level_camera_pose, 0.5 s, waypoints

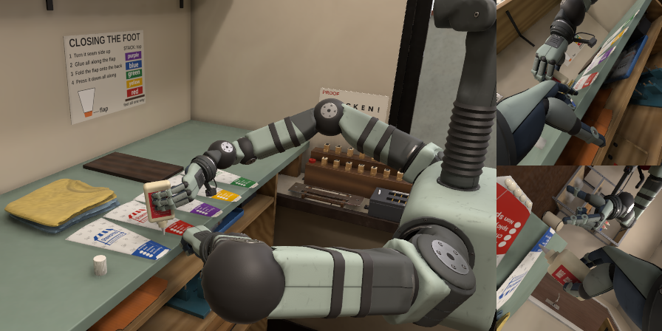R -175 434 911, -91 31 -28, 29 -2 -96, 23, tips 12 18 105, 18 54 106, 3 54 106, -11 53 102. L -88 526 844, -28 87 41, 48 50 -72, 60, tips 12 10 103, 13 -89 104, 5 -37 63, -9 -34 55. Base. Camera 1331, 2 35 94, 100 -4 0
R456609478409531472529498404023t500500500i500500500m500500500r500500500 L478631461472587541548550428060t500500500i500500500m500500500r500500500 B500500500

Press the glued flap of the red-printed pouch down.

R457608479409531471529498404008t500515496i499491498m500496499r500499500 L478631462471587541548550428060t500499500i500501500 B500429500
